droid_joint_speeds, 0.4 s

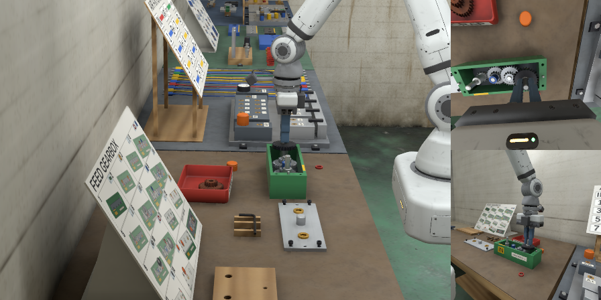R joints 19 18 128 0 34 -24, 437 -131 96, 0 0 -100, 8 -100 0, 11. Torso joints 525. Base. Camera 408 1660 672, 9 -94 -33, -99 -10 1

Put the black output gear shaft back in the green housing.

[0.00, 0.03, 0.01, 0.00, -0.04, -0.02, 1.00, 0.000, 0.000, 0.000, 0.000]
